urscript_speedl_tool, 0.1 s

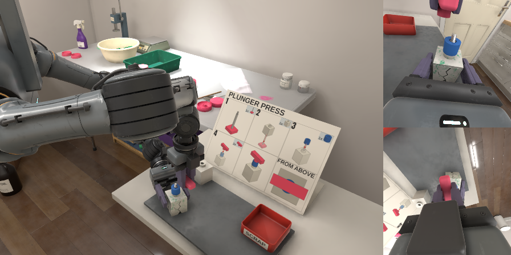R -15 592 637, 0 100 0, -81 0 -58, 21. L -48 689 658, 41 25 -88, -91 0 -42, 67. Base. Camera 741, 0 54 84, 100 0 0

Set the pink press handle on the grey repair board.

speedl(in_tool([0.148, -0.066, 0.147, 0.02, 0.01, 0.43]), a=5) # right
rq_move(255) # right
speedl(in_tool([0.000, 0.000, 0.000, 0.00, 0.00, 0.00]), a=5) # left
rq_move(65) # left
set_base([0.000, 0.000, 0.00])
